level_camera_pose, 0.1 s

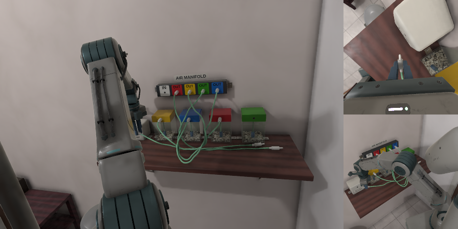R -210 378 880, 1 100 7, 72 -6 69, 13. Camera 459, -4 33 94, 99 12 0
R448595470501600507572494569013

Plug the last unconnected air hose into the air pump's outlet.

R446592469500600505582498557000
